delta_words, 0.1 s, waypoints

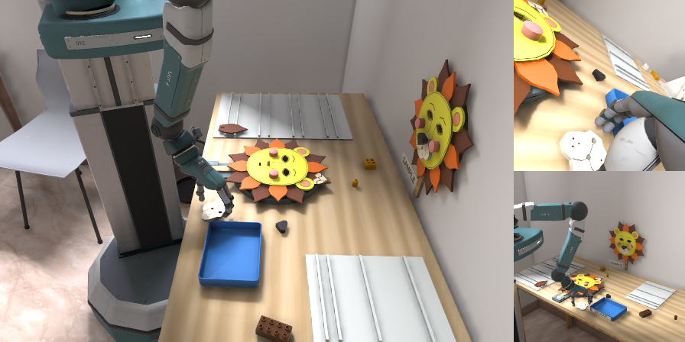R -110 671 702, 2 100 -3, 80 -3 -60, 74, tips 15 2 124, 24 91 125, 6 92 125. Base. Camera 695, 0 62 78, 100 0 0

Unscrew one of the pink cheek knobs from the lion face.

R right 1 up 21 tipaway 0 open 1t500499500i500500500m500500500 B501500500
